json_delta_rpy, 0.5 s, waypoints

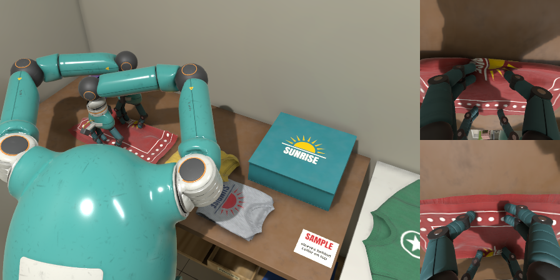R 385 129 19, 8 -3 -100, 33 94 0, 50, tips 0 -34 145, 12 33 146, -12 33 146. L 504 87 20, -8 3 -100, -34 -94 0, 50, tips 0 34 145, 12 -33 147, -12 -33 147. Base. Camera -488 -357 897, 73 12 -68, 16 -99 0

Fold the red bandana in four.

{"right": {"position": {"x": 0.4, "y": -0.4, "z": -4.9}, "rotation": {"roll": -0.2, "pitch": -0.1, "yaw": 0.0}, "thumb": {"thumb_x": 0.0, "thumb_y": 0.0, "thumb_z": 0.4}, "index": {"index_x": 0.0, "index_y": 1.5, "index_z": 1.4}, "middle": {"middle_x": 0.0, "middle_y": 0.2, "middle_z": 0.2}}, "left": {"position": {"x": -0.2, "y": 0.3, "z": -4.6}, "rotation": {"roll": 0.0, "pitch": 0.1, "yaw": 0.0}, "grip": 0.40, "thumb": {"thumb_x": 0.0, "thumb_y": 0.5, "thumb_z": 0.0}, "index": {"index_x": 0.0, "index_y": -2.0, "index_z": 0.7}, "middle": {"middle_x": 0.0, "middle_y": 0.6, "middle_z": -0.7}}}
